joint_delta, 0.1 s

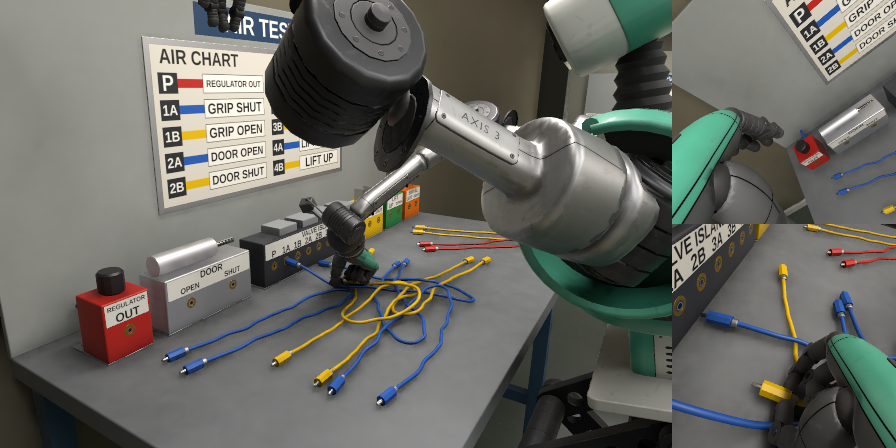R joints 110 8 -122 82 -103 94 -3, 571 -87 0, 38 -3 -92, -10 -100 -1, 0, tips 17 39 105, 18 62 107, 6 45 63, -10 43 56, -22 42 51. L joints 133 46 -61 85 84 -115 37, 470 239 487, 0 0 -100, -100 0 0, 96, tips 15 12 123, 21 -106 124, 4 -106 125, -13 -107 122, -28 -104 102. Torso joints 196. Base. Camera 39 727 404, 54 -80 -27, -83 -56 0

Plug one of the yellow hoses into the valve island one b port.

R500500499501500500501500t504521486i505479486m500500500r500500500l501499500 B500500500
